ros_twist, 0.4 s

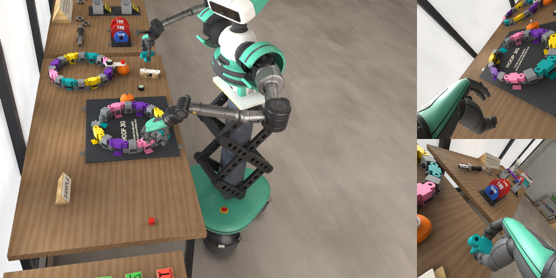R 241 -592 75, 0 1 -100, 4 -100 -1, 31, tips 15 23 124, 24 69 126, 6 69 125, -10 41 57, -21 41 52. L 520 247 152, 0 -1 -100, -72 70 -1, 44, tips 16 -17 124, 24 -76 125, 6 -76 125, -10 -40 66, -21 -39 59. Base. Camera 1001 1449 1187, -40 -68 -62, -89 45 8

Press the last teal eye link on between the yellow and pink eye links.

right_twist: {linear: {x: 0.107, y: 0.122, z: 0.140}, angular: {x: 0.00, y: -0.01, z: 0.25}}
right_gripper: {position: 0.016}
right_thumb: {thumb_x: 0.000, thumb_y: 0.000, thumb_z: 0.000}
right_index: {index_x: 0.000, index_y: 0.000, index_z: 0.000}
right_middle: {middle_x: 0.000, middle_y: 0.000, middle_z: 0.000}
right_ring: {ring_x: -0.002, ring_y: 0.005, ring_z: -0.004}
right_little: {little_x: -0.001, little_y: 0.003, little_z: -0.003}
left_twist: {linear: {x: 0.000, y: 0.000, z: 0.000}, angular: {x: 0.00, y: 0.00, z: 0.00}}
left_gripper: {position: 0.045}
left_thumb: {thumb_x: 0.000, thumb_y: 0.000, thumb_z: 0.000}
left_index: {index_x: 0.000, index_y: 0.000, index_z: 0.000}
left_middle: {middle_x: 0.000, middle_y: 0.000, middle_z: 0.000}
left_ring: {ring_x: 0.000, ring_y: 0.000, ring_z: 0.000}
left_little: {little_x: 0.000, little_y: 0.000, little_z: 0.000}
cmd_vel: {linear: {x: 0.000, y: 0.000}, angular: {z: 0.000}}
